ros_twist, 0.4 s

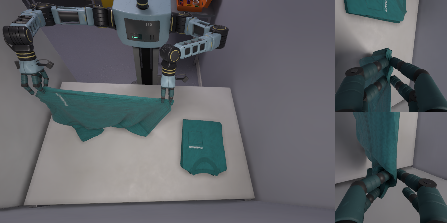R 545 -439 387, 51 0 -86, 86 1 51, 0, tips 19 -5 129, 19 12 132, -19 28 131, -19 -28 131. L 570 135 369, 50 0 -87, 87 0 50, 0, tips 19 4 131, 19 -11 131, -19 -13 131, -19 4 132. Base. Camera 963 75 1056, -43 9 -90, 1 100 9

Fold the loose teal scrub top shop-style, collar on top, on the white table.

right_twist: {linear: {x: -0.122, y: 0.001, z: -0.120}, angular: {x: 0.00, y: 0.31, z: 0.00}}
right_gripper: {position: 0.000}
right_thumb: {thumb_x: 0.000, thumb_y: 0.000, thumb_z: 0.000}
right_index: {index_x: 0.000, index_y: 0.000, index_z: 0.000}
right_middle: {middle_x: 0.000, middle_y: 0.000, middle_z: 0.000}
right_ring: {ring_x: 0.000, ring_y: 0.000, ring_z: 0.000}
left_twist: {linear: {x: -0.124, y: -0.002, z: -0.117}, angular: {x: 0.00, y: 0.30, z: 0.00}}
left_gripper: {position: 0.000}
left_thumb: {thumb_x: 0.000, thumb_y: 0.000, thumb_z: 0.000}
left_index: {index_x: 0.000, index_y: 0.000, index_z: 0.000}
left_middle: {middle_x: 0.000, middle_y: 0.000, middle_z: 0.000}
left_ring: {ring_x: 0.000, ring_y: 0.000, ring_z: 0.000}
cmd_vel: {linear: {x: 0.000, y: 0.000}, angular: {z: 0.000}}
